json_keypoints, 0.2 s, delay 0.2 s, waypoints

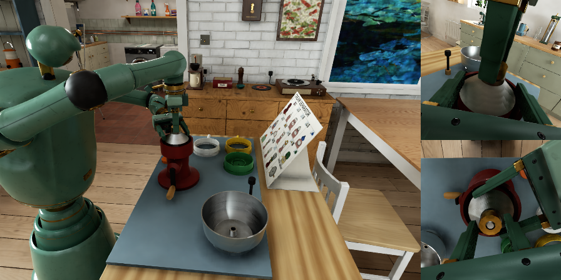R 529 11 237, 0 -1 -100, -22 98 -1, 42. L 524 16 201, 50 -85 -16, -86 -50 -1, 79. Base. Camera 720 -783 593, -8 89 -45, 100 9 1
{"right": {"points": [529.9, 11.7, 356.5, 536.3, -19.6, 236.8, 522.6, 40.7, 236.3]}, "left": {"points": [464.4, 118.5, 219.5, 481.6, -8.6, 200.0, 567.0, 41.2, 201.1]}, "base": [0.0, 0.0, 0.000]}

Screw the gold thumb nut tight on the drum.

{"right": {"points": [530.5, 10.9, 356.5, 532.5, -11.3, 236.7, 527.9, 31.3, 236.4]}, "left": {"points": [465.4, 118.6, 215.9, 483.1, -7.9, 194.7, 567.2, 41.4, 194.6]}, "base": [-0.2, 0.1, 0.001]}
